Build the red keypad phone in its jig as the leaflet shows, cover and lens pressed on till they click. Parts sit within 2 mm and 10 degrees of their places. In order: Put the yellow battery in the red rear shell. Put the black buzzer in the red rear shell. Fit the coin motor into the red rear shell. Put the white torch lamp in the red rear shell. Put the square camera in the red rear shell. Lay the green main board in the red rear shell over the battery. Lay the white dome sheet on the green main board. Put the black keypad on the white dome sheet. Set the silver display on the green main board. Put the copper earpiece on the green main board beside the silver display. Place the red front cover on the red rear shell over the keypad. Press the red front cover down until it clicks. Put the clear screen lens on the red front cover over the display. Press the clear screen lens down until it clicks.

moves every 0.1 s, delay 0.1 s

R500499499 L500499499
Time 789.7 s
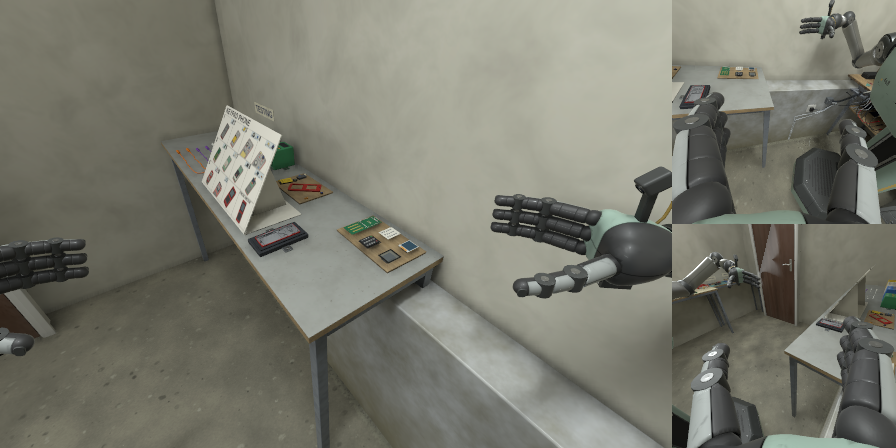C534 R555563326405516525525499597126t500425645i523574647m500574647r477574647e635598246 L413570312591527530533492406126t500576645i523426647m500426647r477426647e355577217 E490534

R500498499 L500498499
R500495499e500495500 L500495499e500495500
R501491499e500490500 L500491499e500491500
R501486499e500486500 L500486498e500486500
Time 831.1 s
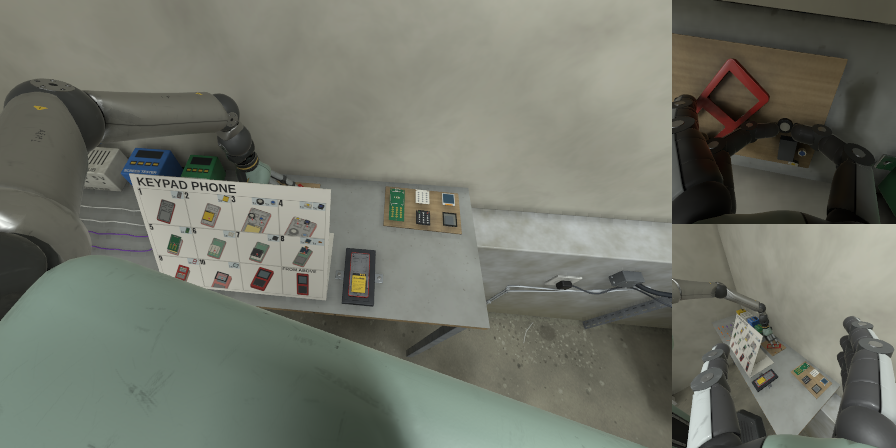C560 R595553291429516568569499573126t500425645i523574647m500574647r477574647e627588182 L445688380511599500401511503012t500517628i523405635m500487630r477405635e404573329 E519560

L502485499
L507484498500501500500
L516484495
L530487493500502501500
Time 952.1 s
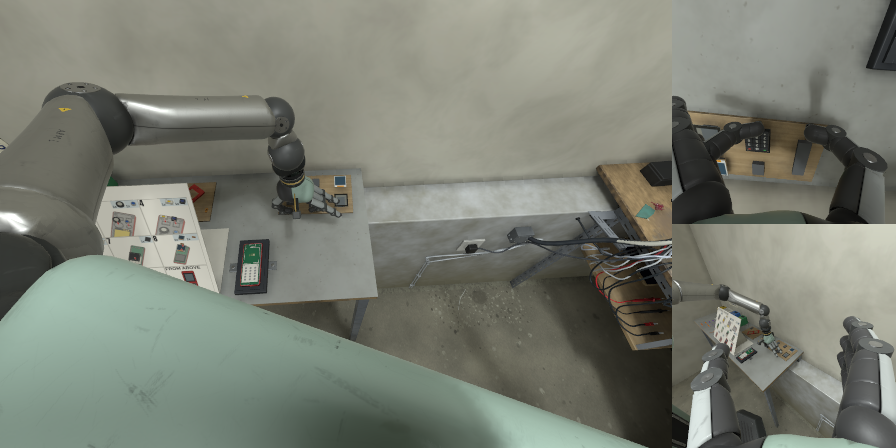C560 R595553291429516568569499572126t500425645i523574647m500574647r477574647e627588182 L476680364504600500400504494042t500531629i523398629m500471630r477401632e412577332 E519560

L519504529501500499500
L510503516r500496496
L503501507
L500500502
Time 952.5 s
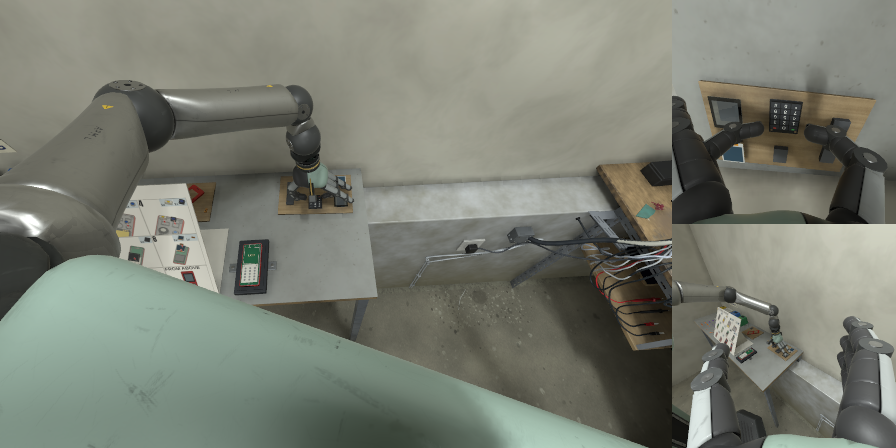C560 R595553290429516568569499572126t500425645i523574647m500574647r477574647e626588181 L483682374504600500400504494042t500531629i523398629m500471630r477400631e425578335 E519560

hold
hold
hold
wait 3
L499501499
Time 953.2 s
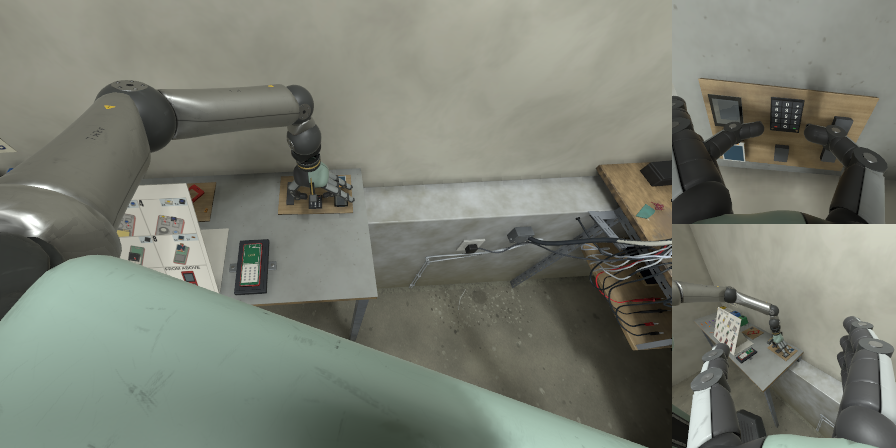C560 R595553290429516568569499573126t500425645i523574647m500574647r477574647e626588182 L483682375505600501400505494042t500531629i523398629m500471630r477400631e426578336 E519560

L499503499
L499505499
L499506499500500501500
L499507499
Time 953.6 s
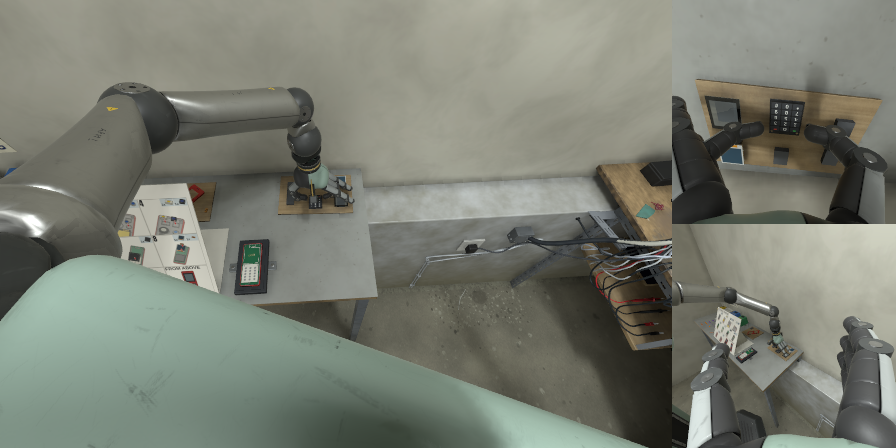C560 R595553290429516568569499573126t500425645i523574647m500574647r477574647e626588182 L483684375504600501400504494042t500531629i523398629m500471630r477400631e426579336 E519560

L499506499
L499504499
L499503499
hold
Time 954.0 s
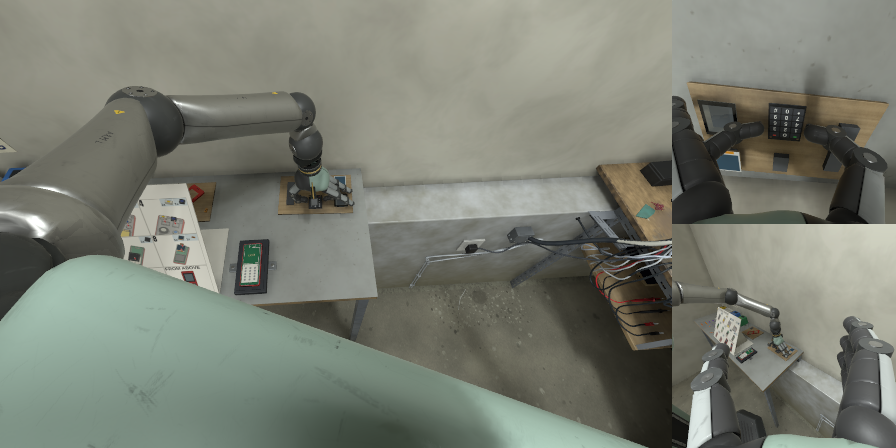C560 R595553290429516568569499573126t500425645i523574647m500574647r477574647e626588182 L483686375504600500400504494042t500531629i523398629m500471630r477400631e428581335 E519560

hold
Lt500498500m500501500r500497498
Lt500494500m500505500
hold
Lm500505500
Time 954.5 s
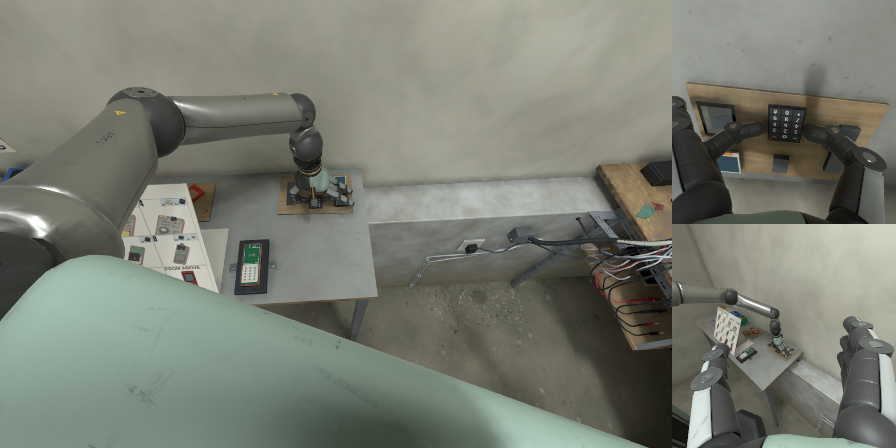C560 R595553290429516568569499573126t500425645i523574647m500574647r477574647e626588182 L483687375504600500400504494039t500529629i523398629m500473630r477399630e428581335 E519560

Lt500497500m500505500
Lm500505500
Lt500502500m500501500
Lt500501499i500503502m500501499r500503503
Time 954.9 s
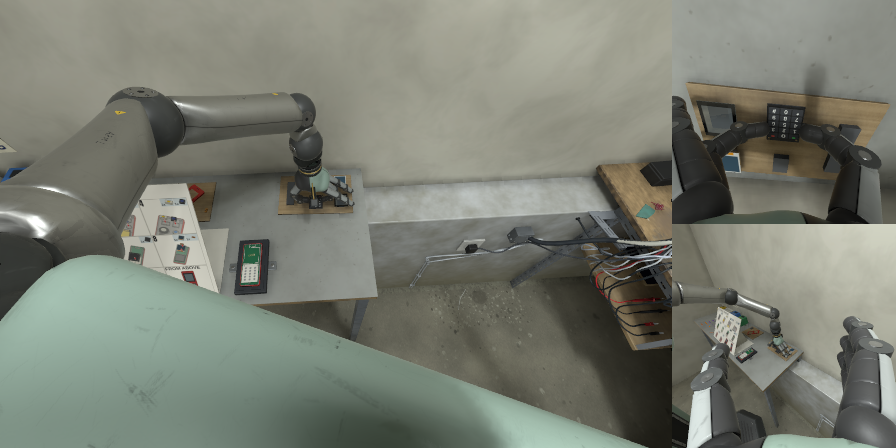C560 R595553290429516568569499573126t500425645i523574647m500574647r477574647e626588182 L483686375504600500400504494030t500525629i523398629m500477631r477397629e428581335 E519560

Lt500499499i500505504m500502499r500505504
Li500505504
Lm500502500
Li500503503r500503502
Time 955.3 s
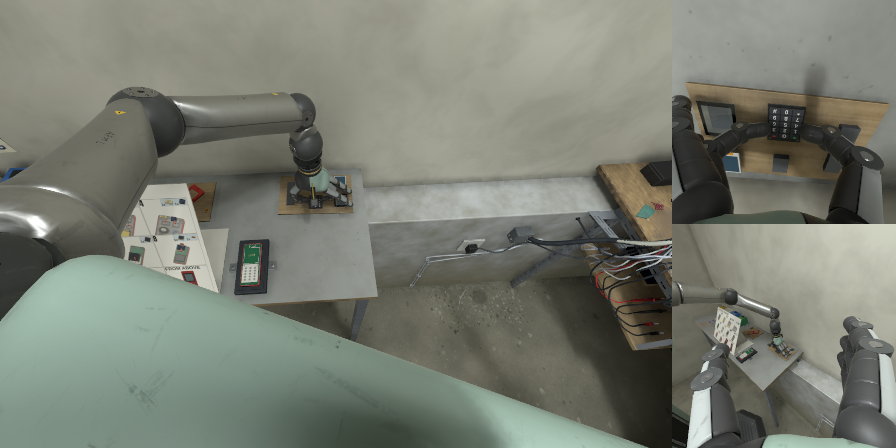C560 R595553290429516568569499573126t500425645i523574647m500574647r477574647e626588182 L483687375504600500400504494030t500526629i523402633m500478630r477402633e428581335 E519560

hold
Li500502502r500502502
L499497499i500501500m500503499r500502502
L499495499i500499499
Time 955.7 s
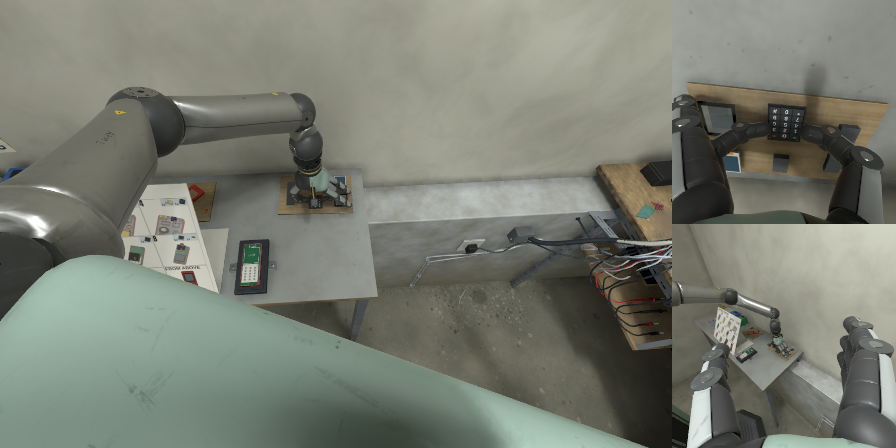C560 R595553290429516568569499573126t500425645i523574647m500574647r477574647e626588182 L483686375504600500400504494030t500526629i523404635m500478630r477404635e428581335 E519560

L498491499i500499499r500502501
L497488498i500502501
L494487492i500503502r500501501
L489488484
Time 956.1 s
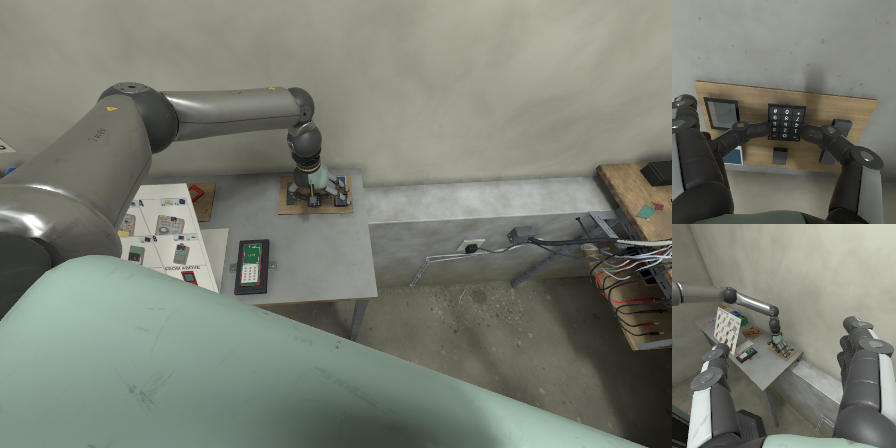C560 R595553290428516568569499573126t500425645i523574647m500574647r477574647e626588182 L482682374504600501400504494030t500526629i523405635m500479630r477407636e426579335 E519560

L479489471e468492493
L471493460e460494488
L467496454r500499499e456496483
L465499450e457497480
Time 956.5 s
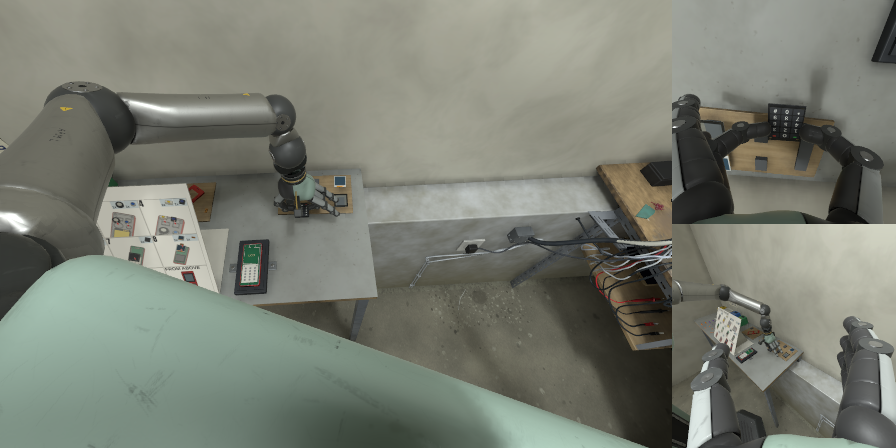C560 R595553290428516568569499573126t500425645i523574647m500574647r477574647e626588182 L473679360504600501400504494030t500526629i523407636m500479630r477407637e413576332 E519560

L464500449e458496477
L464501449r500501500e460495475
L465502450e463494474
L466502450499499500500e465494473
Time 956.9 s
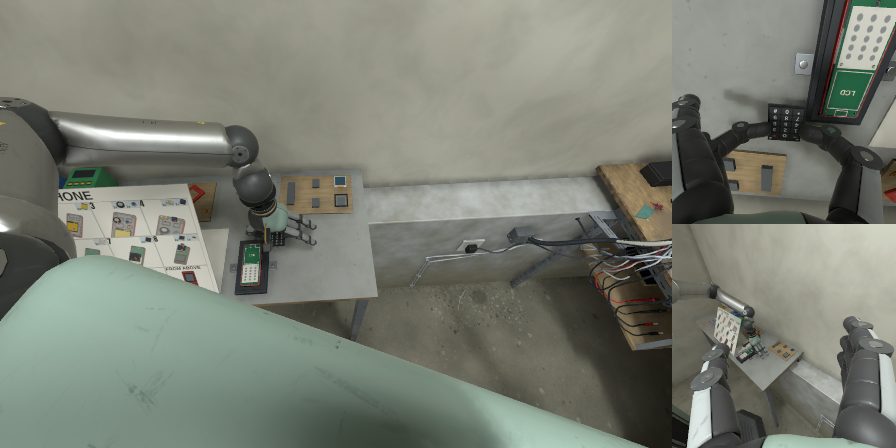C560 R595554291428516568569499573126t500425645i523574647m500574647r477574647e627588182 L458679338504600501400504494030t500526629i523407636m500479630r477407636e394575322 E519560

L470502456e470493475
L475503463
L483502475
L491502487
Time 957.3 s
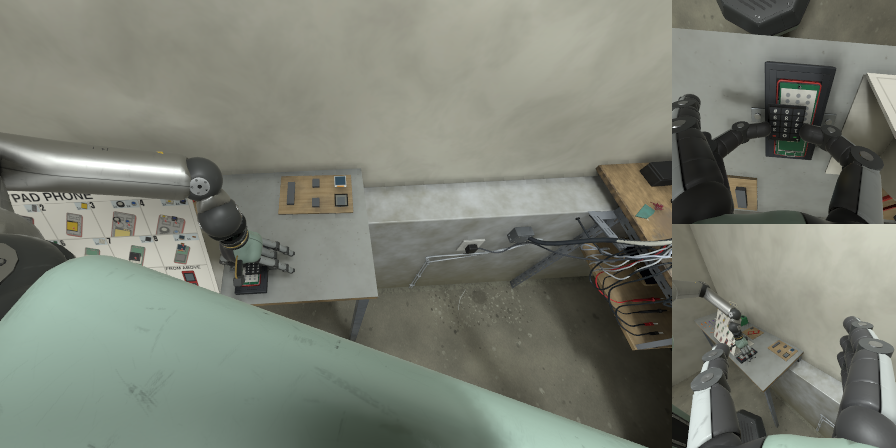C560 R595553291428516568569499573126t500425645i523574647m500574647r477574647e627588182 L446680320503600500400503493030t500526629i523407636m500479630r477407637e381572311 E519560

L497501496
hold
hold
hold
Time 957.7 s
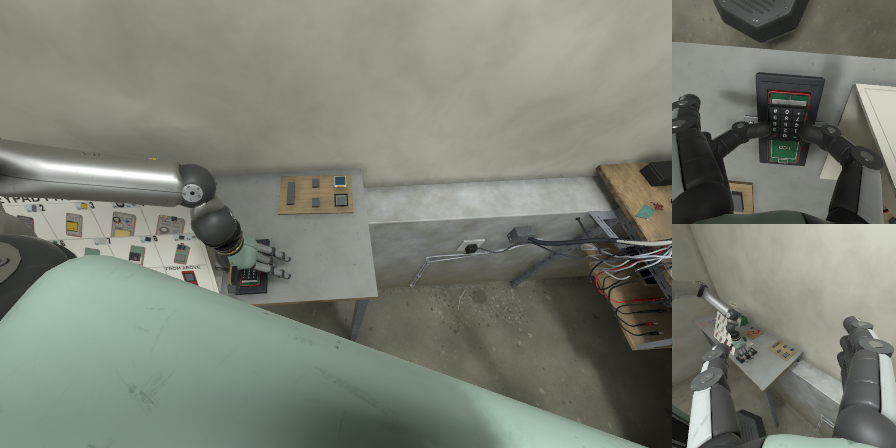C560 R595553291429516568569499573126t500425645i523574647m500574647r477574647e627588182 L444681319503600500400503494030t500526629i523407636m500479630r477407636e379571309 E519560

hold
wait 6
L500501499
L499502499500500501500
L498503499
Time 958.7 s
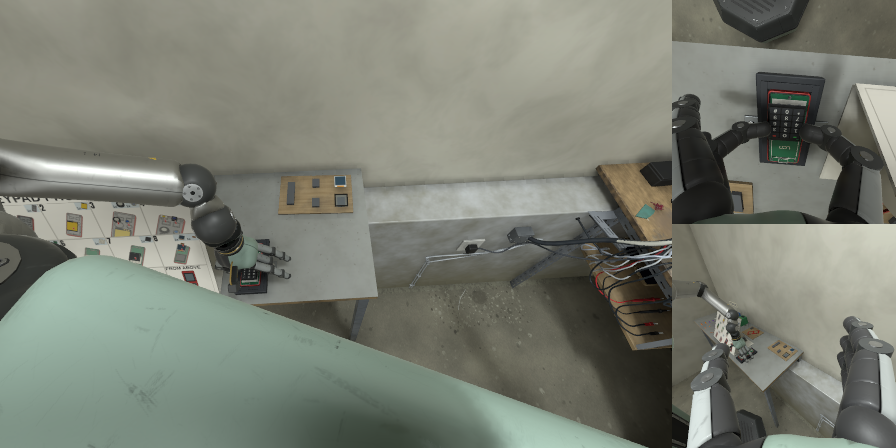C560 R595553291429516568569499573126t500425645i523574647m500574647r477574647e627588182 L445681319503600500400503493030t500526629i523407636m500479630r477407636e379571309 E519560

L499504500500500501500
L499505499
L499505499
L499503499
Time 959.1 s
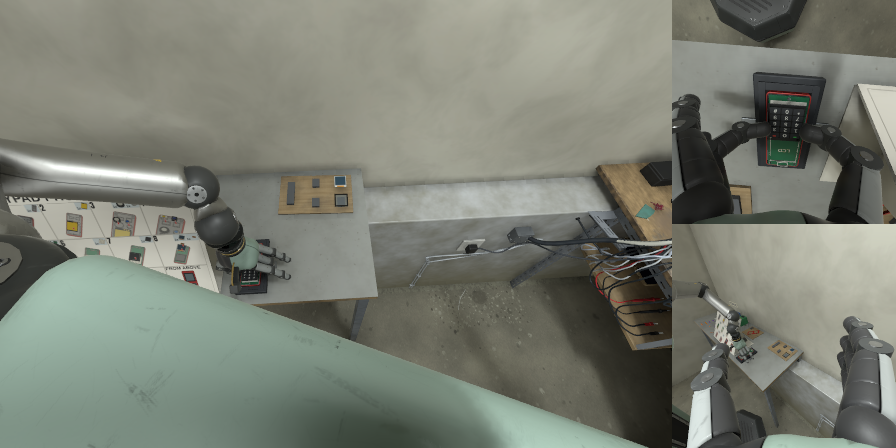C560 R595553291429516568569499573126t500425645i523574647m500574647r477574647e627588182 L444683319502600500400502493030t500526629i523407636m500479630r477407636e380572310 E519560

L500502499
hold
hold
L499499499
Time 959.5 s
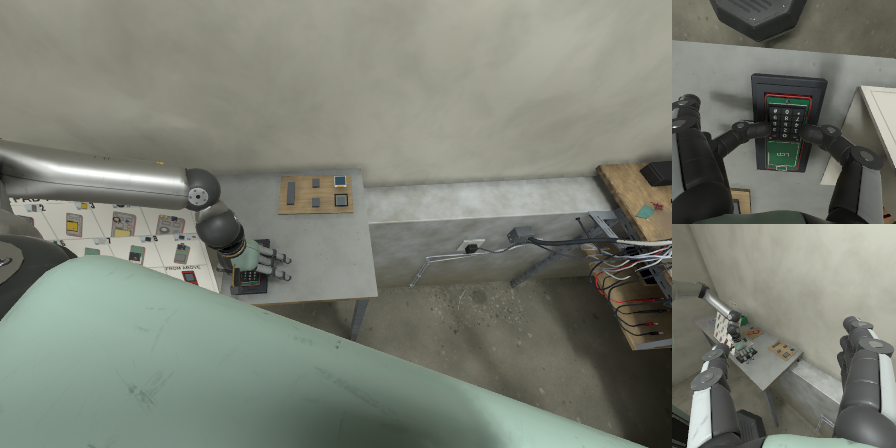C560 R595553291429516568569499573126t500425645i523574647m500574647r477574647e627588182 L444684319502600500400502493030t500526629i523407636m500479630r477407636e380573310 E519560

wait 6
Lt500499500m500502500
Lt500501500m500501500
Lm500499500
hold
Lt500503500i500497498m500496500r500497498
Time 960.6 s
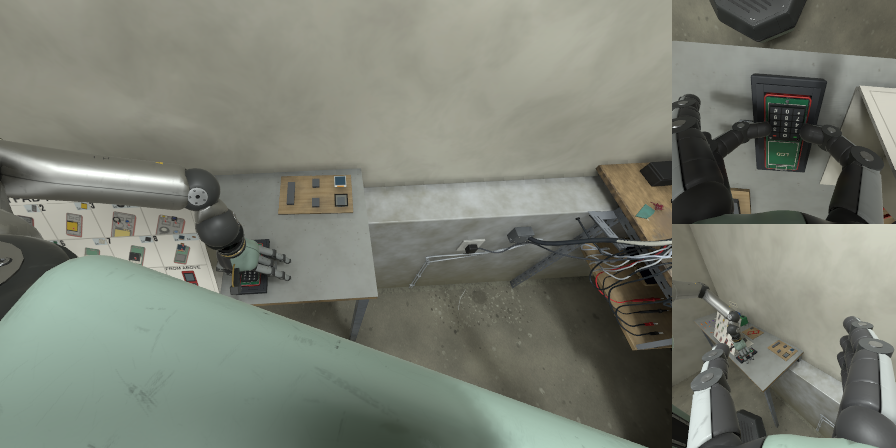C560 R595553291429516568569499573126t500425645i523574647m500574647r477574647e627588182 L444684319502600500400502493030t500526629i523407636m500479630r477407636e380573310 E519560

Lt500502500i500494496m500495500r500494496
Li500493495r500493495
Li500495496r500494495
Li500497497r500496496
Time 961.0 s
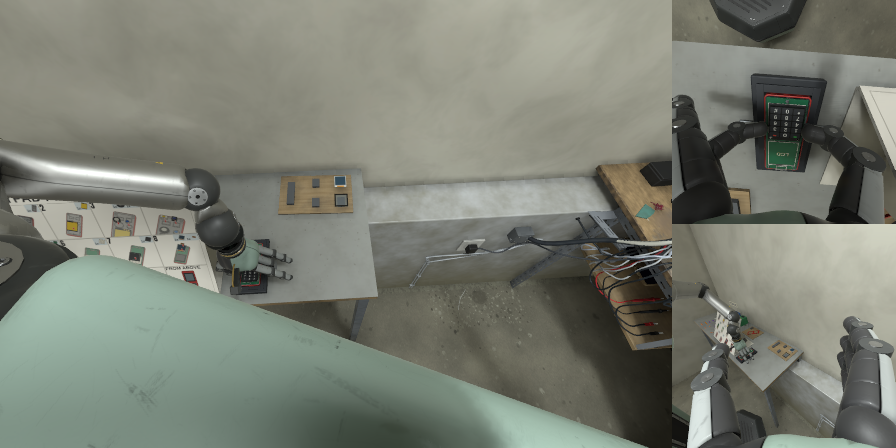C560 R595553291429516568569499573126t500425645i523574647m500574647r477574647e627588182 L444684319502600500400502493036t500528629i523401632m500474631r477402633e380573310 E519560

Li500498498r500497497
Li500498498
Li500496497
Lr500499500
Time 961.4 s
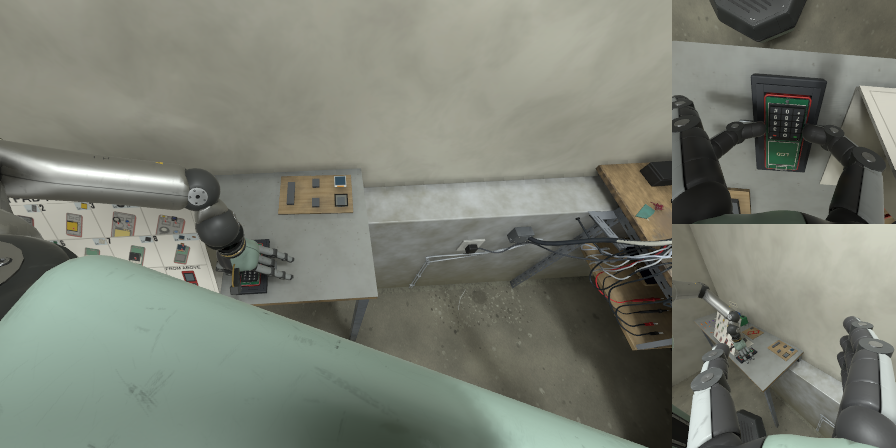C560 R595553291429516568569499573126t500425645i523574647m500574647r477574647e627588182 L444684319502600500400502493038t500529629i523400632m500473631r477398629e380573310 E519560

Li500498498
hold
L500499499
L500497499
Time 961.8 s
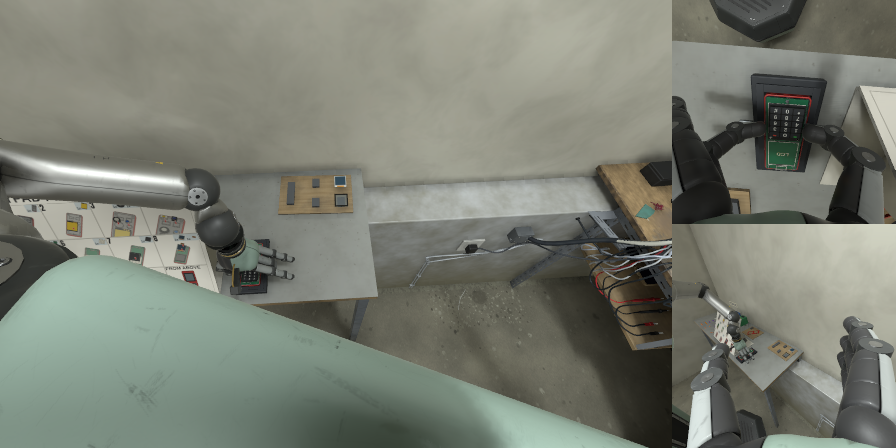C560 R595553291429516568569499573126t500425645i523574647m500574647r477574647e627588182 L444684319502600500400502493038t500529629i523398629m500473631r477397629e380573310 E519560

L500494500
L500491502
L505491508
L513491517
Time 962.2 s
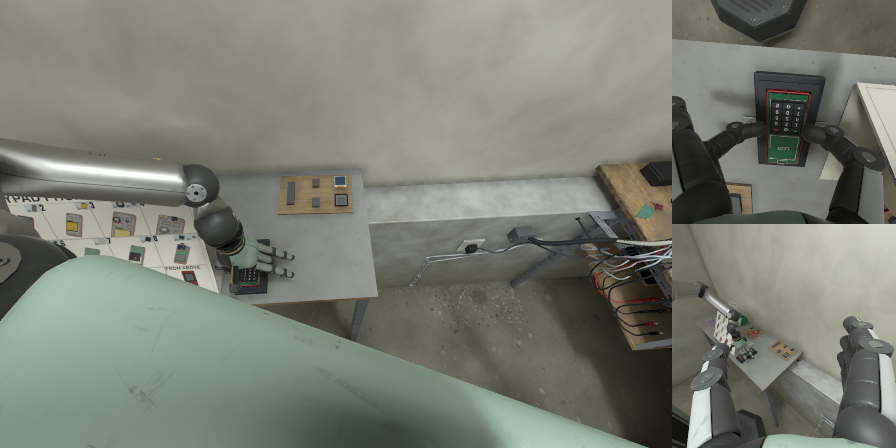C560 R595553291429516568569499573126t500425645i523574647m500574647r477574647e627588182 L444681320502600500400502493038t500529629i523398629m500473631r477397629e380572310 E519560

L522493528
L530496536
L534497542501501500500e537505530
L535498543e538505528
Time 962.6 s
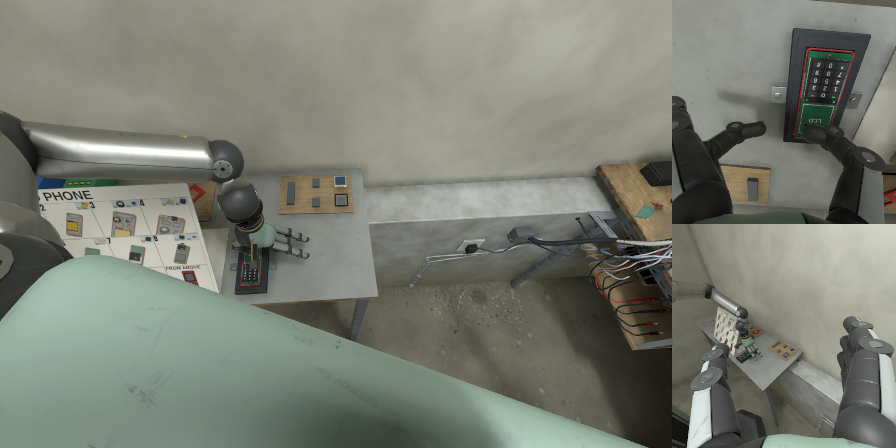C560 R595553291429516568569499572126t500425645i523574647m500574647r477574647e627588182 L455679333502600500400502494038t500529629i523398629m500473631r477397629e388574317 E519560

L534499543e539506525
L534500542501500500500
L534499543
L534499543501501500500
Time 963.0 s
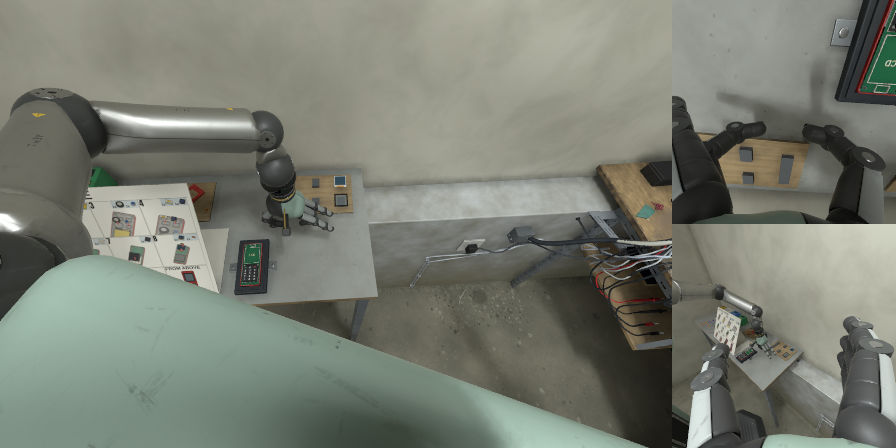C560 R595553291429516568569499572126t500425645i523574647m500574647r477574647e627588182 L470679352502600501400502494038t500529629i523398629m500473631r477397629e404576328 E519560

L535499544
L534499544
L534501543502500500500
L534503544e559499509
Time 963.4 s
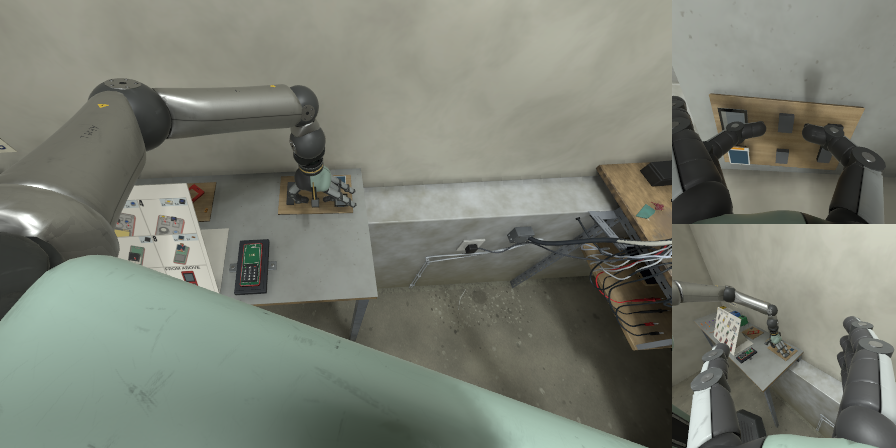C560 R595553290429516568569499572126t500425645i523574647m500574647r477574647e627588182 L486679372502600501400502495038t500529629i523398629m500473631r477397629e424578336 E519560

L531505540
L528506537
L519506527
L509503515501501500500e536499495
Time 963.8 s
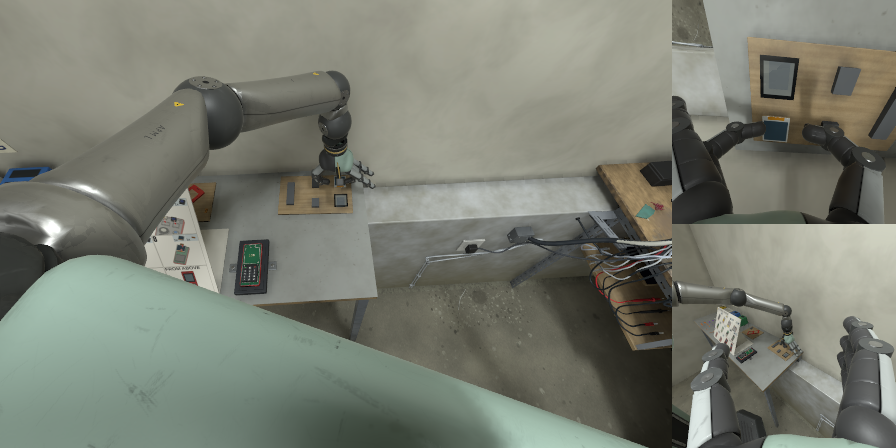C560 R595554290429516568569499572126t500425645i523574647m500574647r477574647e626588181 L500682389502600502400502495038t500529629i523398629m500473631r477397629e451578337 E519560

L502502507e519498497
L499500502e508500498
Le503500498
hold
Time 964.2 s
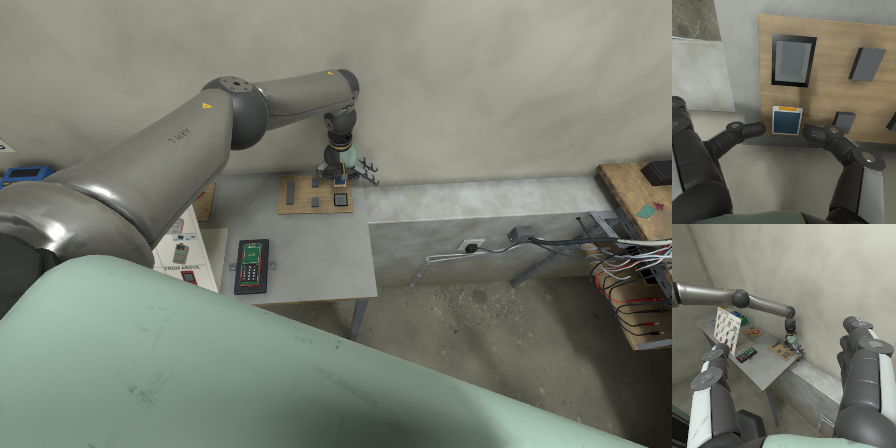C560 R595553290429516568569499573126t500425645i523574647m500574647r477574647e626588182 L501682392502600502400502496038t500529629i523398629m500473631r477397629e461577336 E519560

hold
hold
hold
hold
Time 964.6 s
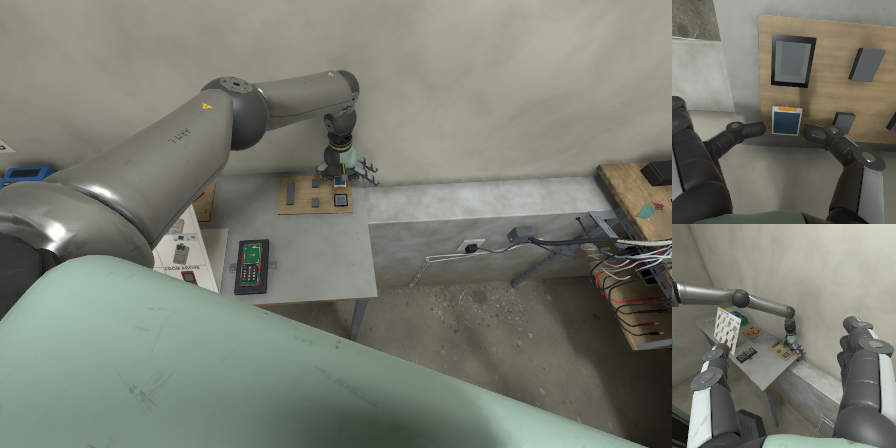C560 R595553290429516568569499573126t500425645i523574647m500574647r477574647e626588182 L501682392502600503400502496038t500529629i523398629m500473631r477397629e461577336 E519560

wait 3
L498498499
hold
L498499498
hold
hold
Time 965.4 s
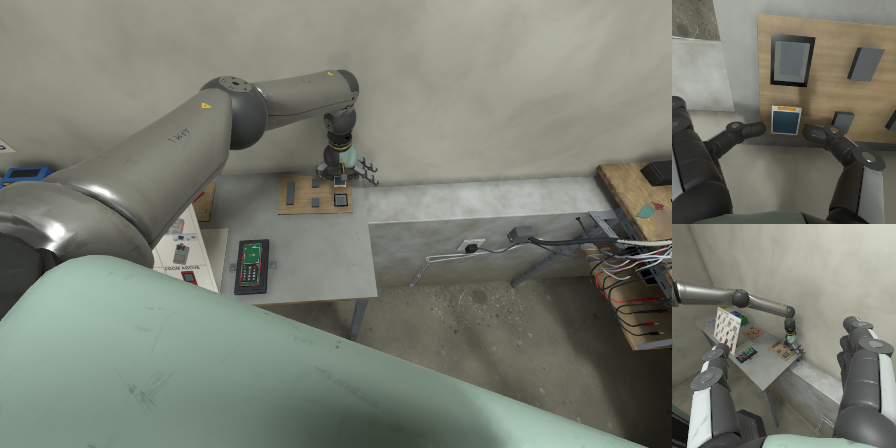C560 R595553290429516568569499573126t500425645i523574647m500574647r477574647e626588182 L501682392502600503400502496038t500529629i523398629m500473631r477397629e460577336 E519560

L499501499
L499503499
L498505498500500499500
L498506498
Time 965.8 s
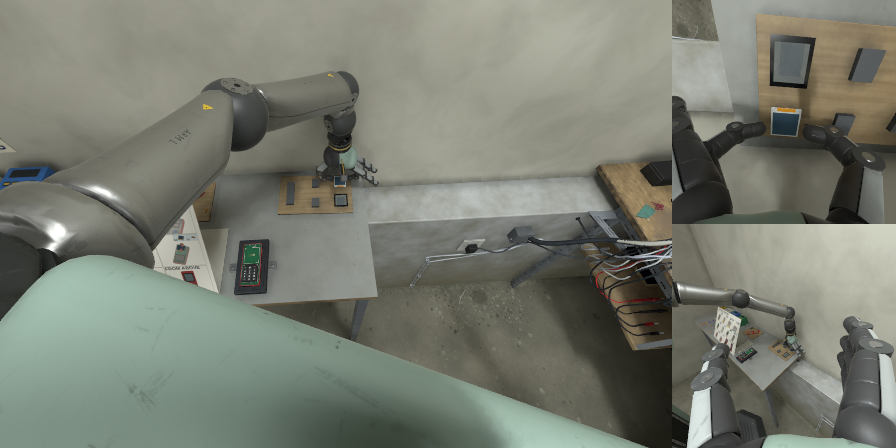C560 R595553290429516568569499573126t500425645i523574647m500574647r477574647e626588182 L501683392502600502400502496038t500529629i523398629m500473631r477397629e461578336 E519560

L498506498
L499506498
L499504499
L499502498
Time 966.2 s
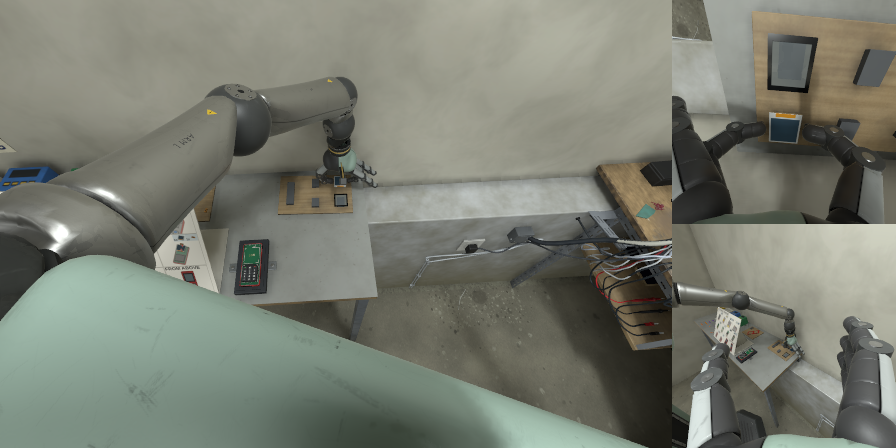C560 R595553290429516568569499573126t500425645i523574647m500574647r477574647e626588182 L501686392503600502400503496038t500529629i523398629m500473631r477397629e462580335 E519560

hold
L498500499
hold
Lt500496500m500503500
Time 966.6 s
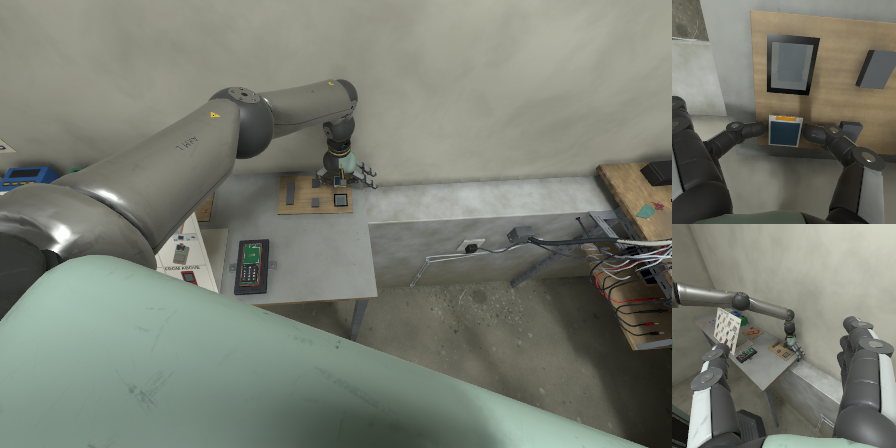C560 R595553290429516568569499573126t500425645i523574647m500574647r477574647e626588182 L501687392502600502400503496038t500529629i523398629m500473631r477397629e463580335 E519560

Lt500495500m500505500
Lt500495500m500505500
Lm500505500
Lt500501499m500502499
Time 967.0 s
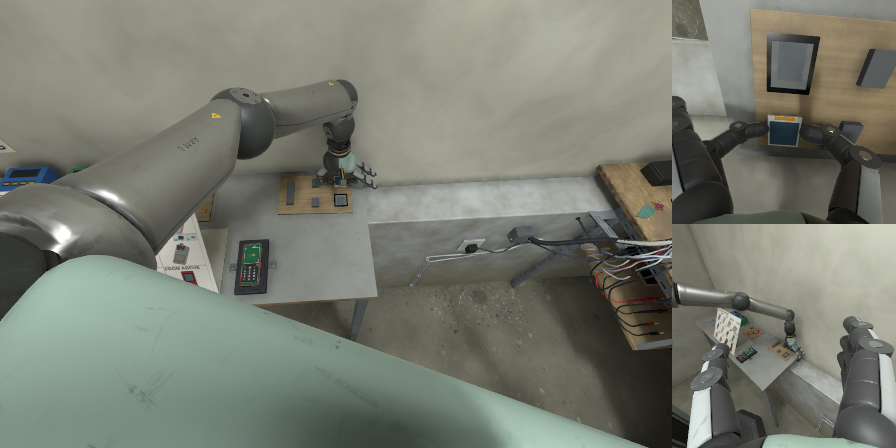C560 R595553290429516568569499573126t500425645i523574647m500574647r477574647e626588182 L501687392502600502400503496031t500525629i523398629m500477631r477397629e463581335 E519560

Lt500501499i500504503m500502499r500502502
Lt500499499i500506505m500503499r500504503
Li500506505r500504503
Li500505504r500503502
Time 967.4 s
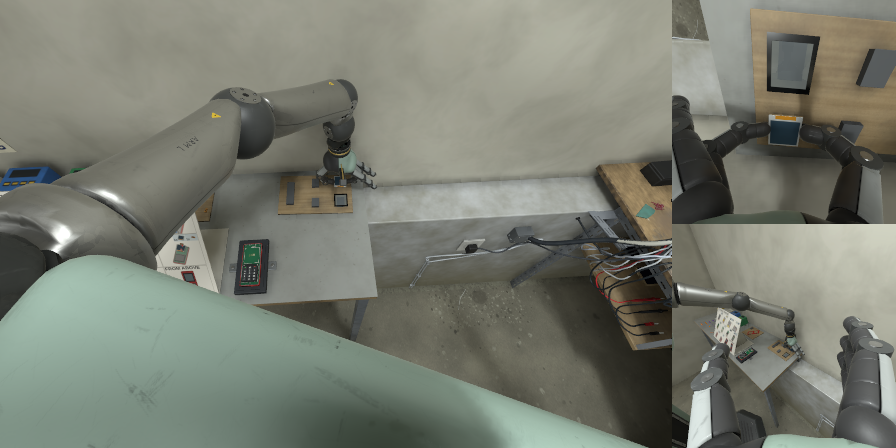C560 R595553290429516568569499573126t500425645i523574647m500574647r477574647e626588182 L501687392503600502400503496030t500526628i523401632m500478630r477399631e463580335 E519560

Li500504503r500505504
hold
L499498498r500504503
L499496498
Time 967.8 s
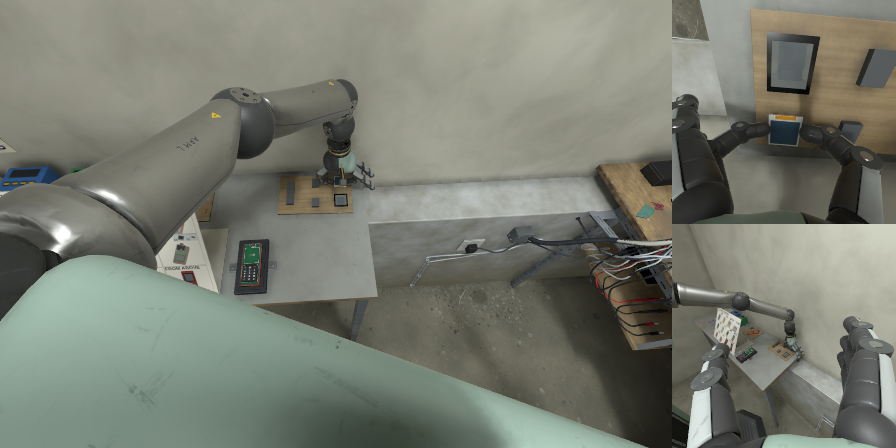C560 R595553290429516568569499573126t500425645i523574647m500574647r477574647e626588182 L501687392503600502400503496030t500526629i523406636m500478630r477405635e463580335 E519560

L498492499
L498488499
L495486495
L490486490
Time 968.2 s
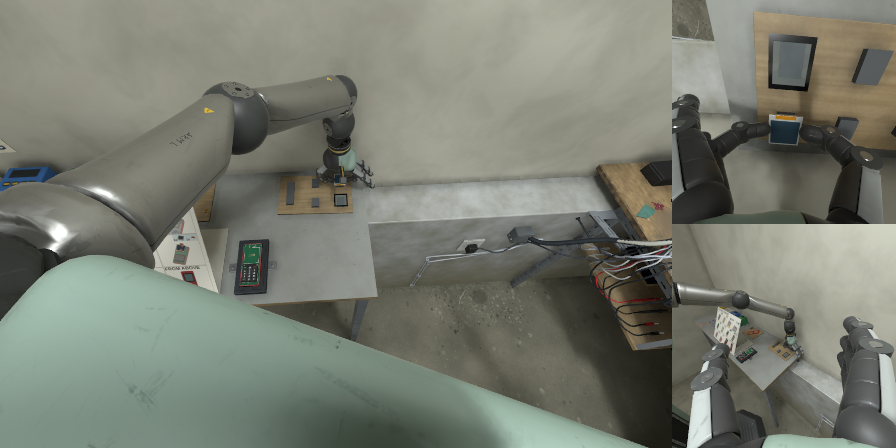C560 R595553290429516568569499573126t500425645i523574647m500574647r477574647e626588182 L501684392503600503400503496030t500525629i523406636m500478630r477407637e460579336 E519560

L482488482500499500500
L473491471
L466494464
L463497460
